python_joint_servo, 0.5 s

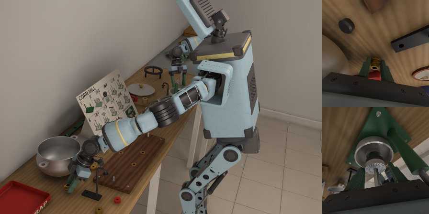R joints 109 73 -112 119 108 -74 80, 313 -305 90, -33 31 -89, -67 -74 -1, 71. L joints 107 78 -125 63 -90 33 37, 441 758 22, 33 31 -89, -69 72 0, 27. Torso joints 467. Base. Camera -198 1721 1020, 26 -85 -47, -93 -34 10
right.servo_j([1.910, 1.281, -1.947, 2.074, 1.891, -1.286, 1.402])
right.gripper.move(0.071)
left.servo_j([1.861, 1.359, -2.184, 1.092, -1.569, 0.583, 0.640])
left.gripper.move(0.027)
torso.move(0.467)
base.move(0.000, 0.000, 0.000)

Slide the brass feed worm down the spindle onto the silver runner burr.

right.servo_j([1.982, 1.318, -1.876, 2.119, 1.956, -1.395, 1.446])
left.servo_j([1.993, 1.449, -2.111, 1.189, -1.681, 0.754, 0.641])
left.gripper.move(0.001)
